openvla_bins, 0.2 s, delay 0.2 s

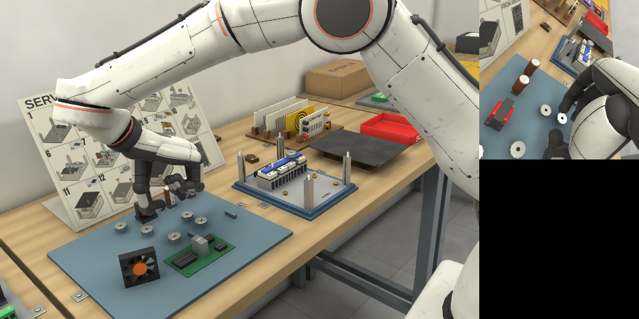R -132 92 913, 9 90 43, 73 -35 58, 16, tips 24 40 155, 24 93 157, 9 62 105, -14 57 94, -30 56 84. Base. Camera 512, -7 -90 -42

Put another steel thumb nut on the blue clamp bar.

119 134 124 128 128 128 31 128 128 128 128 128 128 128 128 128 128 128 128 128 128 128 128 128 128
